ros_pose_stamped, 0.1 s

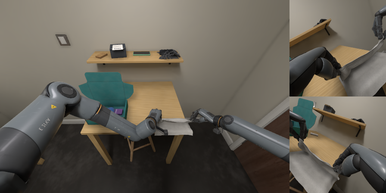R 561 -312 867, 24 41 -88, 88 29 38, 0, tips 15 42 123, 24 49 125, 6 50 125, -13 48 121. L 562 -94 867, 32 -25 -91, -90 22 -38, 0, tips 13 -43 123, 24 -49 125, 6 -52 127, -13 -47 121. Base. Head 0 42. Camera 134 0 1451, 74 0 -67, 0 -100 0
right_pose: {position: {x: 0.5611, y: -0.3115, z: 0.8666}, orientation: {x: -0.540, y: -0.804, z: -0.246, w: 0.014}}
right_gripper: {position: 0.0000}
right_thumb: {thumb_x: 0.0147, thumb_y: 0.0418, thumb_z: 0.1234}
right_index: {index_x: 0.0236, index_y: 0.0491, index_z: 0.1245}
right_middle: {middle_x: 0.0056, middle_y: 0.0505, middle_z: 0.1251}
right_ring: {ring_x: -0.0126, ring_y: 0.0479, ring_z: 0.1212}
left_pose: {position: {x: 0.5616, y: -0.0944, z: 0.8665}, orientation: {x: -0.593, y: 0.778, z: -0.202, w: 0.051}}
left_gripper: {position: 0.0000}
left_thumb: {thumb_x: 0.0128, thumb_y: -0.0431, thumb_z: 0.1228}
left_index: {index_x: 0.0237, index_y: -0.0492, index_z: 0.1245}
left_middle: {middle_x: 0.0056, middle_y: -0.0523, middle_z: 0.1273}
left_ring: {ring_x: -0.0126, ring_y: -0.0471, ring_z: 0.1214}
base: {forward: 0.0000, left: 0.0000, turn_left: 0.000}
head: {pan: 0.000, tilt: 0.734}

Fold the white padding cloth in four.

right_pose: {position: {x: 0.5537, y: -0.3116, z: 0.8592}, orientation: {x: -0.537, y: -0.804, z: -0.255, w: 0.004}}
right_thumb: {thumb_x: 0.0202, thumb_y: 0.0697, thumb_z: 0.1103}
right_index: {index_x: 0.0218, index_y: 0.0322, index_z: 0.1165}
right_middle: {middle_x: 0.0056, middle_y: 0.0396, middle_z: 0.1198}
right_ring: {ring_x: -0.0131, ring_y: 0.0481, ring_z: 0.1212}
left_pose: {position: {x: 0.5532, y: -0.0948, z: 0.8596}, orientation: {x: -0.590, y: 0.777, z: -0.214, w: 0.059}}
left_thumb: {thumb_x: 0.0205, thumb_y: -0.0707, thumb_z: 0.1098}
left_index: {index_x: 0.0218, index_y: -0.0315, index_z: 0.1162}
left_middle: {middle_x: 0.0056, middle_y: -0.0385, middle_z: 0.1199}
left_ring: {ring_x: -0.0131, ring_y: -0.0470, ring_z: 0.1214}
base: {forward: -0.0001, left: 0.0000, turn_left: 0.000}
head: {pan: -0.002, tilt: 0.733}
